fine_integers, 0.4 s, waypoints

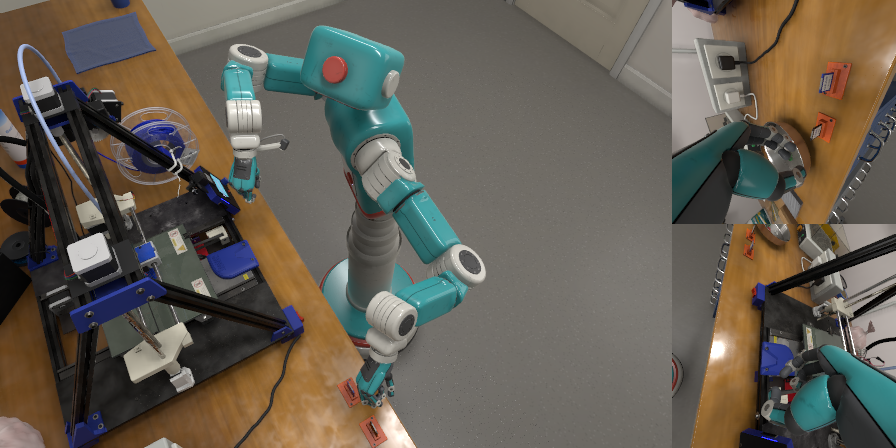R 311 78 180, -15 -17 -97, 52 82 -23, 6, tips 11 20 72, 11 42 73, 4 28 49, -7 27 43, -14 25 39. L 202 513 108, -31 51 -80, -95 -13 28, 14, tips 10 -19 82, 15 -43 82, 4 -42 83, -7 -26 44, -14 -25 40. Camera 339 696 921, -17 -55 -82, -95 31 -1
31069,7767,17970,-8517,-29087,3213,553,1118,1985,7220,1129,4209,7341,433,2847,4852,-654,2651,4317,-1367,2548,3891,20211,51254,10758,-20525,19463,9057,1364,975,-1918,8162,1538,-4304,8230,431,-4240,8268,-675,-2628,4386,-1372,-2508,3983

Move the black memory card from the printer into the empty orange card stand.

done
